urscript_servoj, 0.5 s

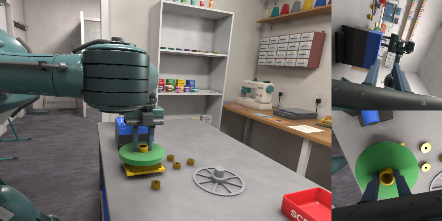R joints 93 46 -95 109 -89 87 -19, 431 -180 74, -1 -1 -100, 99 -14 -1, 33. L joints 89 47 -120 78 17 72 149, 478 127 127, -15 -99 1, 1 0 100, 30. Torso joints 364. Base. Camera 203 -714 323, 48 85 -22, 88 -48 6
servoj([1.6237, 0.7989, -1.6590, 1.9061, -1.5494, 1.5219, -0.3281]) # right
rq_move(178) # right
servoj([1.5512, 0.8232, -2.0933, 1.3684, 0.3049, 1.2538, 2.5929]) # left
rq_move(186) # left
set_torso([0.364])
set_base([0.000, 0.000, 0.0000])

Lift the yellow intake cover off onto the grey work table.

servoj([1.5934, 0.7970, -1.6722, 1.9015, -1.5804, 1.4944, -0.3277]) # right
rq_move(255) # right
servoj([1.5510, 0.8226, -2.0932, 1.3672, 0.3051, 1.2545, 2.5933]) # left
